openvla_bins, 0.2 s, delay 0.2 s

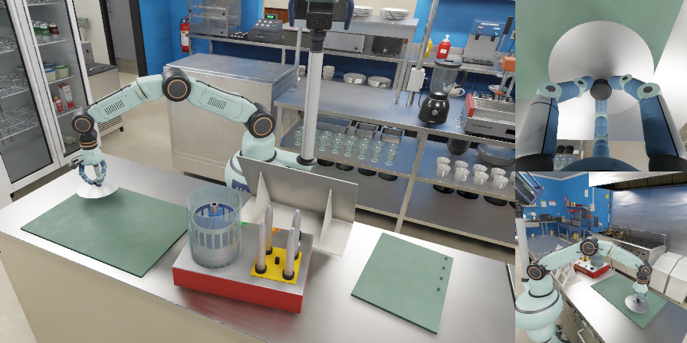R -625 38 1410, -3 86 50, -63 -41 66, 23, tips 0 -20 146, 17 10 146, -17 10 146. Base. Camera 852, 3 -86 -50

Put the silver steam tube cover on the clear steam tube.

155 122 102 129 126 127 14 128 128 128 127 128 128 128 128 128 128 128 128
